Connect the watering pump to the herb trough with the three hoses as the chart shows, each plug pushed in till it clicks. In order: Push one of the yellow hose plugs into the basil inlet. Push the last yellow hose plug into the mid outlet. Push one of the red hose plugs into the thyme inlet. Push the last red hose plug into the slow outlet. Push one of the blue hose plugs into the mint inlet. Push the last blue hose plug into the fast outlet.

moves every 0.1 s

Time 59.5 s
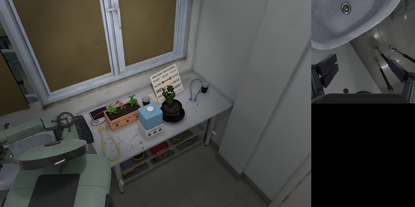C544 R298795420500600500600500504120e370753472

hold
hold
B500497501
B500493503
B500490504
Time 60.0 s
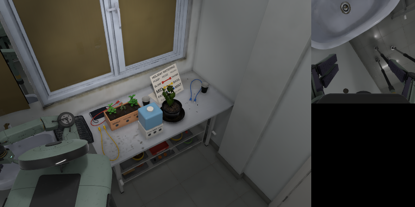C544 R299795420500600500600500505120e371753472

B500488505
B499485506
B499482508
B500479509
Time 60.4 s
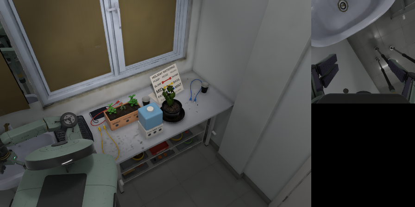C544 R305795418500600500600500507120e374753471

B500476510
B499473511
B499471512
B500469513
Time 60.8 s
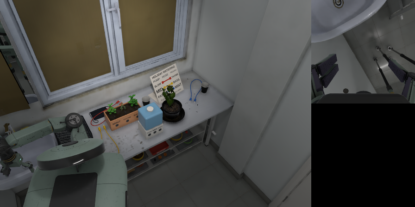C544 R314795414500600500599500511120e381753470

B500467514
B499465515
B499462516
B499461516
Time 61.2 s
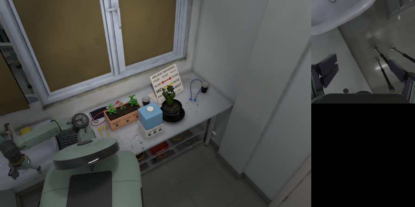C544 R327795411500600500599500515120e391753470

B500460517
B500458517
B500458517
B499456518
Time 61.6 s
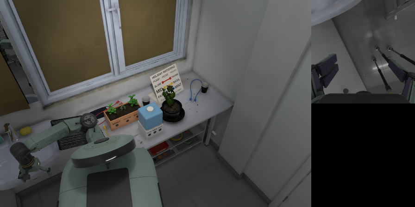C544 R339795408500600500598500520120e402753470

B499456519
B499455519
B500455519
B500454519
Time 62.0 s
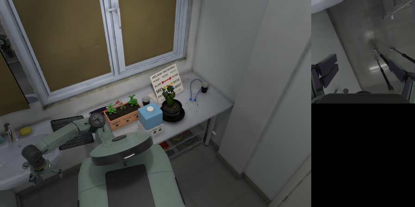C544 R357795405500600500597500526120e414753470

B500455519
B499456519
B499456519
B499456518
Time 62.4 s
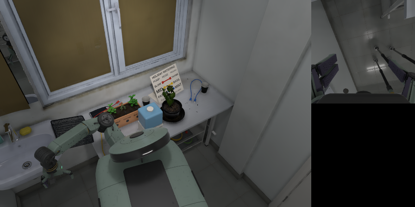C544 R373795402500600500595500532120e426753471

B500457517
B500459517
B500460517
B499461517
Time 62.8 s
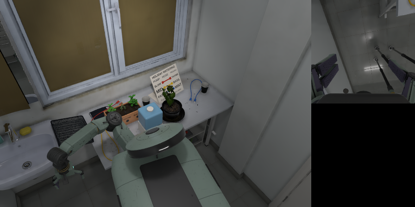C544 R388795402500600500593500536120e438753473

B499464515
B499465515
B500468513
B500469513
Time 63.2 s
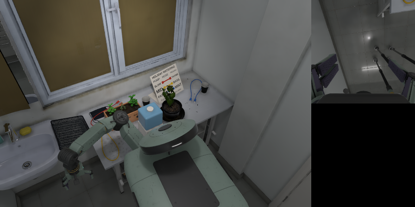C544 R400795401500600500591500540120e447753475

B499472512
B499475511
B500478509
B500480508
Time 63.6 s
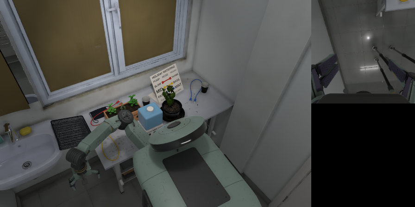C544 R409795402500600500590500543120e454753477

B499483507
B499485506
B500488505
B500491504
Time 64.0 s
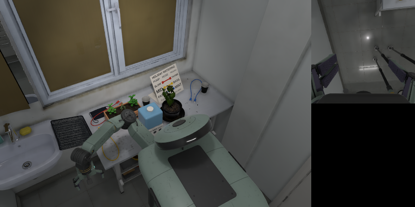C544 R414795402500600500589500545120e458753478

B500495502
hold
hold
R504503509501504500494
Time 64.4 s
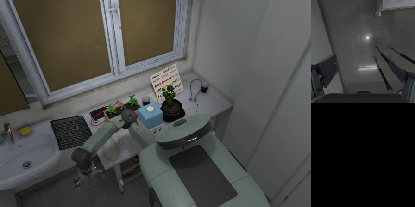C544 R414796402500600500590500544120e459753478

R509507520502510501482
R513511533503516502500
R517514544505520502473
R519516548506522501500
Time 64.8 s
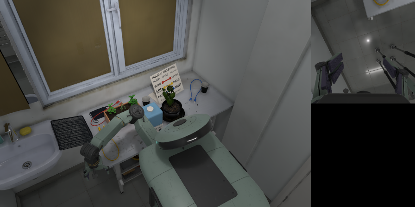C544 R420800415498600505597500525100e469752487

R520517550506523500475
R520517551506523500500
R520517552506524499480
R520517551506523498500
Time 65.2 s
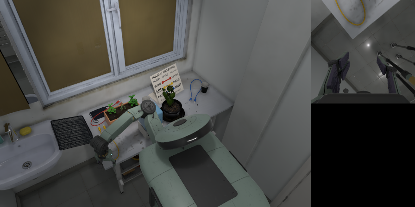C544 R430808440502599515599500485068e486752498

R520517551506523498477
R521517552506523498500
R522517552506523498480
R521517552506523497500
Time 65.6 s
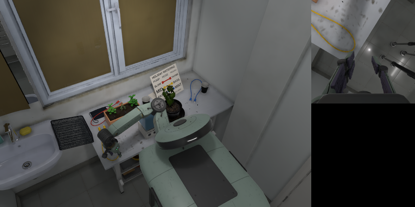C544 R439816463511597520588500452041e503752503

R521517554506522496480
R521518555505521496500
R522518554505520496487
R521517553504518497500
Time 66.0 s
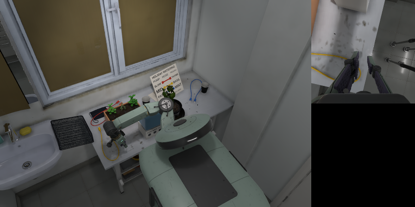C544 R448824487524595522568500427018e516754506

R521517554504516497492
R521517553503512496500
R521517554503508496500
R519516551503504497500
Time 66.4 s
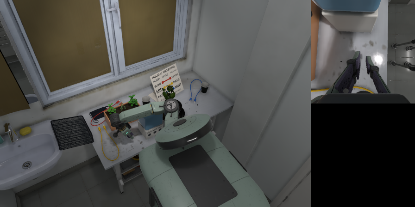C544 R458831510532592520555499416014e525758507

R517514546502502498500
R512511534502501499500
R507507522
R503503510501500500500
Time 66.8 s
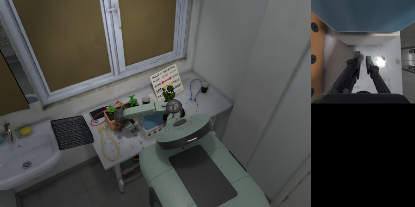C544 R463836523534592521553500415014e530760508

hold
R499500500
hold
R500501500
R502510503
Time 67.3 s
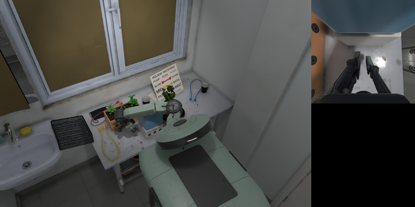C544 R463836523534591521553500415014e530761508

R504519507
R507519510
R510514510501500499500
R511506508
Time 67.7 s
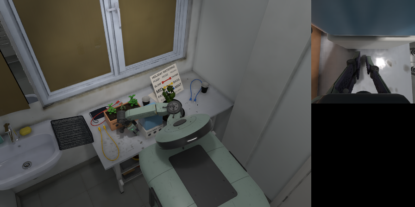C544 R466843527535591522553500415014e531764509

R511502507
R511500507
R514500509
R518500511
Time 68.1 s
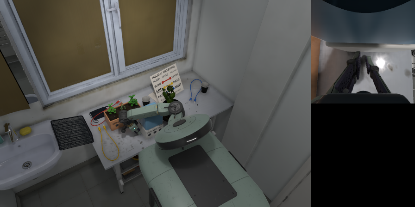C544 R467843528533592522554500416014e534764508

R520501512
R522502513
R523502513
R524503512
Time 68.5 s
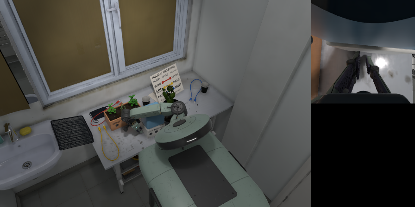C544 R471843531532592522555501416014e538763507

R523503511
R519503509
hold
hold
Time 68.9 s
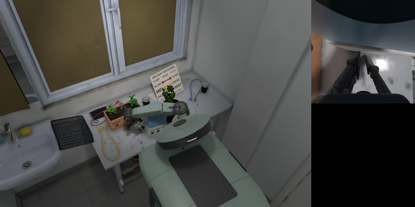C544 R475843533533592523555501416014e541763507

hold
R502498499500502498500
R491492493499500499503
R472488485498491500500
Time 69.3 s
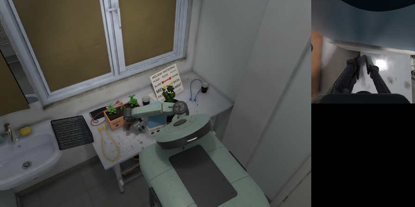C544 R474841532533592522555500416014e540762507

R455488479497481501506
R445489476495475502500
R443490475494473503503
R443490475493472502500e466507505
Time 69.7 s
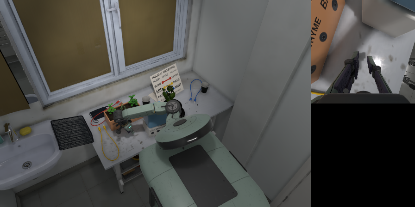C544 R455837524524594525576498436021e527762509

R444491478493472501503
R444492483493471501500
R445492489494471501500
R447494500494471500500
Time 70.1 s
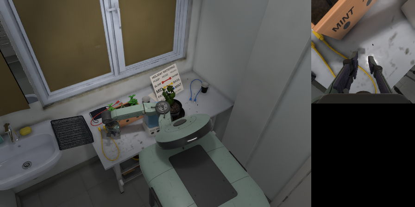C544 R427833515511597523598494479026e510765509

R449496511493471499503
R455499527494473498500
R462501541496475498500
R468503547497477497500
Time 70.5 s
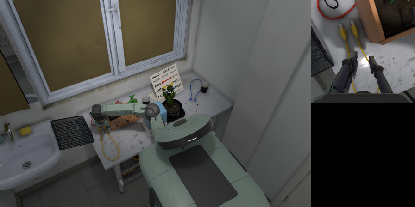C544 R409831522507598517598490516029e493770507

R475503545497481497500
R482502535498486499500
R489501524500491500500
R495501512501496500500
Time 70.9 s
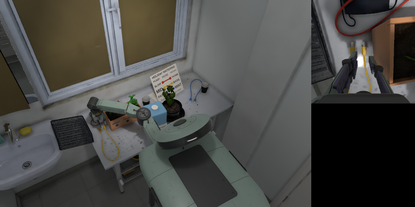C544 R399833539506599514590488542029e481775503

hold
R501500502
hold
hold
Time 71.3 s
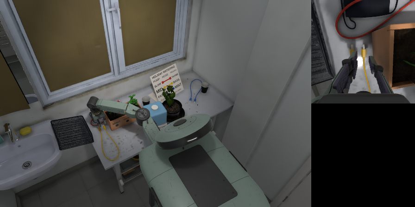C544 R398833540506599515589488543029e480775503

hold
R502507500
R504515500500500500497
R506523500
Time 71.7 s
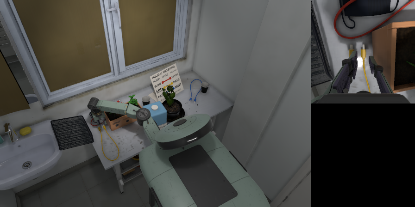C544 R399836541506599515589488543029e481776504

R507525499
R504522499
R502514500
R501507500
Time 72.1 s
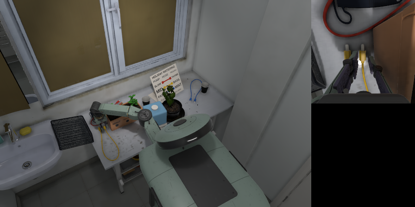C544 R401845540506599515589488543026e484780505

hold
hold
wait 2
R499502500
R499503499
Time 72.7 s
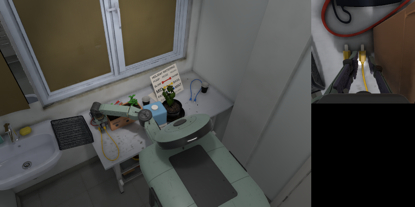C544 R401845540506599515589488543026e484780505

R500503499
R501502500501501500500
R500500500500500500500
hold
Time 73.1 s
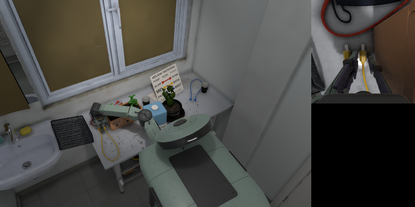C544 R401846540506599515590488543026e484781505

hold
hold
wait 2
R501501500501501499500
R501501501501501499474
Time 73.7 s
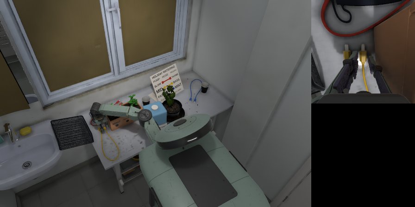C544 R401846540506599515590488543026e484781505

R501502501
hold
hold
R501501500
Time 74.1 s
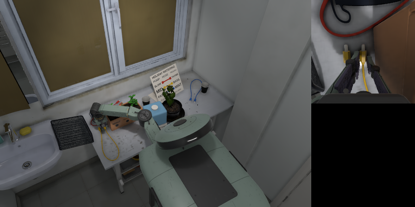C544 R401846540507599516590487542017e483781505

hold
hold
hold
R500501500
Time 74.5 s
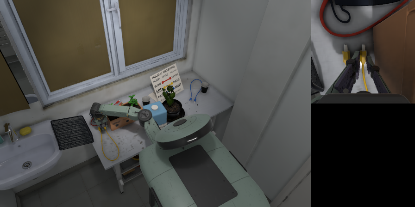C544 R401846540507599516590487542016e484780505

R499495499
R498488499
R496480498
R496477498
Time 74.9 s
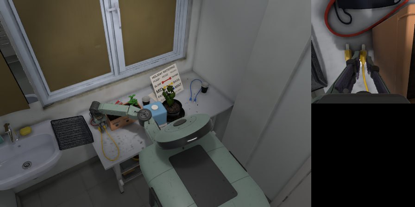C544 R401842540507599515590487542015e483778505

R497480499
R498488499
R498495499
R499498500
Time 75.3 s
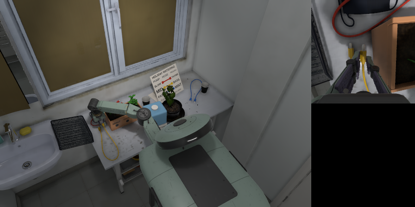C544 R399835539507599515590487542015e482775504

hold
hold
R504505494498499502500
R507511488497499505500
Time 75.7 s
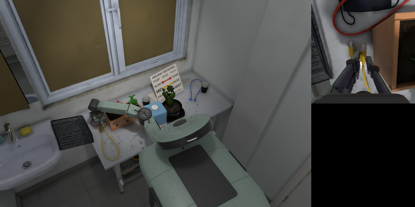C544 R400837538505599514590490543015e483776504

R510516486497498506500
R510518486496498506500
R506518490
R502513497499500501510
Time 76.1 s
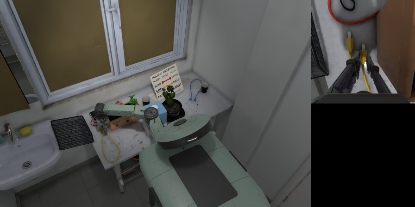C544 R404844533498599511589497545015e494779509

R500508499500500500509
R500503500
hold
hold
